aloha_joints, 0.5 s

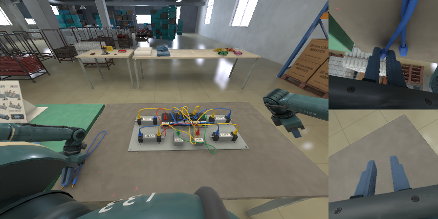R joints 97 30 -121 60 -110 91 120, 596 -414 202, 1 -71 -70, -100 -3 1, 24. L joints 63 86 -112 91 98 -86 -169, 137 507 23, -70 -12 -70, 16 -99 0, 11. Torso joints 426. Base. Head 19 39. Camera 111 28 585, 73 25 -63, 33 -94 0
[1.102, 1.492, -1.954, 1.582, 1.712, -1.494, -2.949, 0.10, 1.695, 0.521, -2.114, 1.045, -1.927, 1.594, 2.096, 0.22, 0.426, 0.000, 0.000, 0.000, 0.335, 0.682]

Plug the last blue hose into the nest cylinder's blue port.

[1.249, 1.680, -1.745, 1.839, 1.691, -1.748, -2.833, 0.00, 1.695, 0.521, -2.114, 1.045, -1.927, 1.594, 2.096, 0.22, 0.426, 0.000, 0.000, 0.000, 0.334, 0.682]
